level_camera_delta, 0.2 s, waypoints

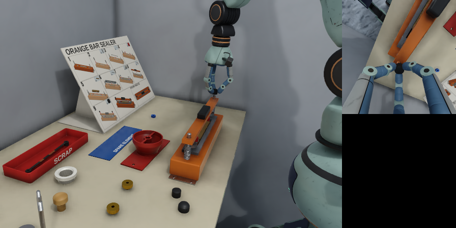R 174 288 946, 1 100 -1, -94 1 33, 17, tips 0 -16 146, 14 9 146, -14 8 146. Base. Camera 437, 3 38 92, 100 -7 0

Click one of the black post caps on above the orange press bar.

R502504499500500500485t500508496i488492493m512493494 B500500500
